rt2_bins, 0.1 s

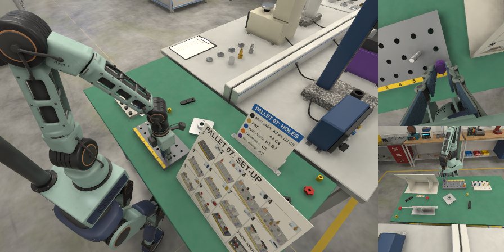R 241 -200 926, 0 0 -100, -41 -91 0, 22. Base. Camera -94 -503 1655, 56 31 -77, 47 -88 -2

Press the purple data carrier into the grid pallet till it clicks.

0 129 128 127 128 128 128 255 128 128 128
